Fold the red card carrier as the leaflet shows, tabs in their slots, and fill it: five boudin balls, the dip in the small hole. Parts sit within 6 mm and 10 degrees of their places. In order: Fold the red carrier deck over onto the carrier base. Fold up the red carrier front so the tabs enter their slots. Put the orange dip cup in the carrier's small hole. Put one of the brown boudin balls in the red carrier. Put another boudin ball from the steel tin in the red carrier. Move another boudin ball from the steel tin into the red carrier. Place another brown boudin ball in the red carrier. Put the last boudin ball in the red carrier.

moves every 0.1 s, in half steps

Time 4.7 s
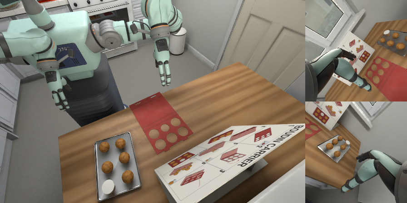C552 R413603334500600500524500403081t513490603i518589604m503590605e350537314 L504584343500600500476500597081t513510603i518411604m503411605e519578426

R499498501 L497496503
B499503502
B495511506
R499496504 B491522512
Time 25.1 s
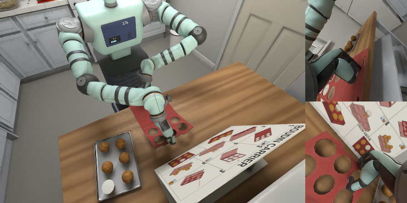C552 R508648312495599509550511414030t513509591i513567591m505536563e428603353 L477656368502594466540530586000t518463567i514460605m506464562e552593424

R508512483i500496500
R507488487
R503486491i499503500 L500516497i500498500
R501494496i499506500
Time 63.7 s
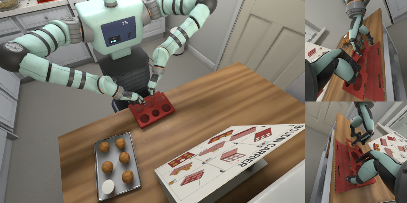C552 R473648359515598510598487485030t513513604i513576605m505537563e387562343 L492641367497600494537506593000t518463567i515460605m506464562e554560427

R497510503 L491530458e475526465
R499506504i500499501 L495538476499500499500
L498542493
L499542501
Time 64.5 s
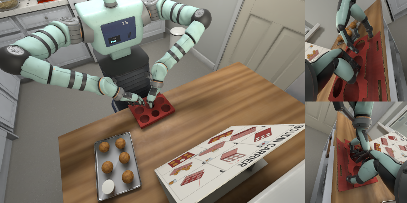C552 R472649359515598510598487485030t513513604i513575606m505537563e387564343 L491656361498600493537507593000t518463567i515461604m506464562e551573421

Ri500498499
Ri500497500 Li500498501
Ri500496500 L502516504
Ri500496500 Li499497501
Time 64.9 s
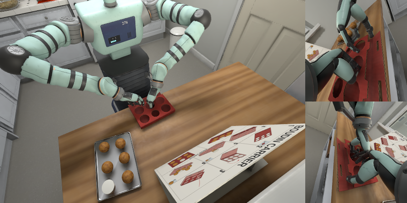C552 R472650359515598510598487485028t513513604i513572605m505537563e387564343 L491656360498600493537507593000t518463567i515462604m506464562e551574421

Ri500495500
Ri500496500
R501496499i500497500 Li499496501
Ri500498500 Li499495501
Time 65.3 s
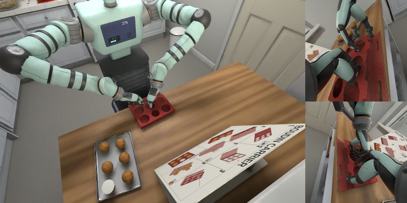C552 R472649359515598510598487485026t513513604i513567605m505537563e387564343 L491656360498600493537507593000t518463567i515462604m506464562e551574421

Li499496501
Li499494502
hold
R497486503500502500500t500505500i500495500 Li499496501
R490468504499502499500t500511500i500489500 Li499494502
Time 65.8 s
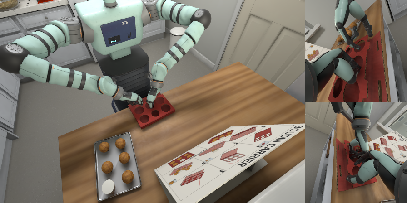C552 R472647359515598510598486484021t513516605i513563605m505537563e387563343 L491656361498600493537507593000t518463567i515462604m506464562e551574421

R489468514494506497500t500511500i500488500
R496486527487516493500t500508500
R504500537483522489500t500508498i501492498m500500499 Lt500500501i499493502
R508504541481524488500t500499500i500498500e512562490
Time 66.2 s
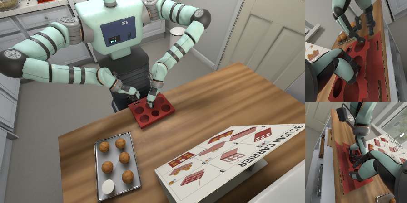C552 R471645365521598497594479474004t513527604i513551604m505537562e383568343 L491656361498600493537507593000t518463567i515461604m506464562e551574421

R509506542481524488500t500500499i500499500 Li499493502
R509506542481524488500t501512496i502488496m500500499
R508506544481524488500t500500501i500499500m500500501 Li499492502
R508508544480524489500t500501500i500498499m500500501
